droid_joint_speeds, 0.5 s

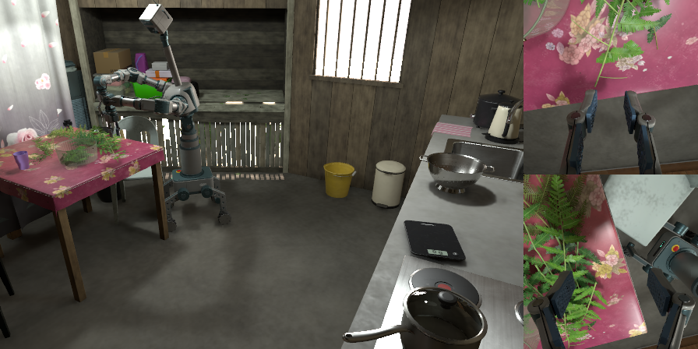R joints 129 10 -108 69 -59 91 -66, 573 -22 194, -6 -2 -100, -86 -50 6, 85. L joints 144 69 -122 96 104 -95 -32, 491 446 164, 0 0 -100, -83 -56 0, 33. Torso joints 189. Base. Camera 197 2901 928, -24 -88 -41, -97 26 0

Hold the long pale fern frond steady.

[-0.30, -0.39, -0.11, -1.00, -0.04, 0.11, 0.03, 0.12, -0.27, 0.01, 0.01, -0.01, -0.10, 0.25, -0.57, 0.69, 0.000, 0.000, 0.000, 0.000]
